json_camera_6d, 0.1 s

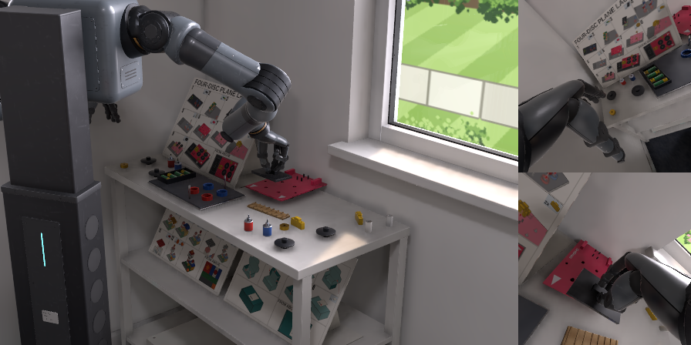R 37 -14 2213, -1 94 34, 79 -21 58, 8, tips 16 34 123, 25 58 124, 6 59 124, -13 42 57. L -496 -158 2341, 0 94 34, -63 26 -73, 96, tips 17 13 122, 29 -106 123, 6 -107 125, -18 -107 121. Base. Camera 849, 0 -94 -34
{"right": {"position": [0.037, -0.014, 2.213], "rotation": [-0.614, -0.275, 0.740, 0.790, -0.207, 0.578], "gripper": 0.008, "thumb": [0.016, 0.034, 0.123], "index": [0.025, 0.058, 0.124], "middle": [0.006, 0.059, 0.124], "ring": [-0.013, 0.042, 0.057]}, "left": {"position": [-0.496, -0.158, 2.341], "rotation": [0.773, 0.217, -0.596, -0.634, 0.258, -0.729], "gripper": 0.096, "thumb": [0.017, 0.013, 0.122], "index": [0.029, -0.106, 0.123], "middle": [0.006, -0.107, 0.125], "ring": [-0.018, -0.107, 0.121]}, "base": [0.000, 0.000, 0.000]}

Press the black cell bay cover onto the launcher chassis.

{"right": {"position": [-0.015, -0.024, 2.239], "rotation": [-0.807, -0.213, 0.550, 0.590, -0.268, 0.762], "gripper": 0.000, "thumb": [0.020, 0.058, 0.113], "index": [0.024, 0.045, 0.119], "middle": [0.006, 0.048, 0.119], "ring": [-0.013, 0.042, 0.056]}, "left": {"position": [-0.496, -0.158, 2.341], "rotation": [0.773, 0.217, -0.596, -0.634, 0.259, -0.729], "gripper": 0.096, "thumb": [0.017, 0.013, 0.122], "index": [0.029, -0.106, 0.123], "middle": [0.006, -0.107, 0.125], "ring": [-0.018, -0.107, 0.121]}, "base": [0.000, 0.000, 0.000]}
